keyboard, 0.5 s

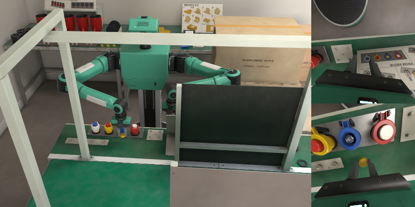R -223 1226 1473, -1 100 -1, 100 0 -9, 28. L 80 1180 1546, 0 100 0, 94 0 -34, 40. Base. Camera 1293, -1 56 83, 100 2 0

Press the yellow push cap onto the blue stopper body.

R> a12 r36 w69 x28
